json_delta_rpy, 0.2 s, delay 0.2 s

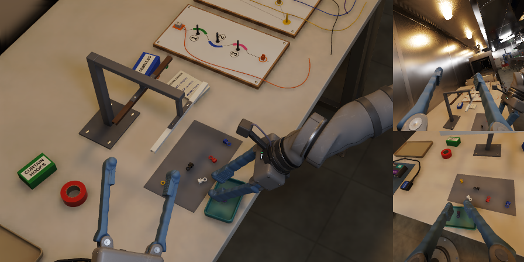R 555 -147 50, 58 41 -70, 56 -83 -3, 28. L 531 51 340, 50 -77 39, -65 -63 -42, 84. Camera 80 360 1142, 44 -42 -79, -74 -68 -5

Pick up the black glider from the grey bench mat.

{"right": {"position": {"x": 0.6, "y": -0.5, "z": -0.2}, "rotation": {"roll": 2.5, "pitch": -3.0, "yaw": 1.3}}, "left": {"position": {"x": 4.3, "y": 11.1, "z": -13.5}, "rotation": {"roll": -3.4, "pitch": 2.7, "yaw": 0.3}, "grip": 0.32}}
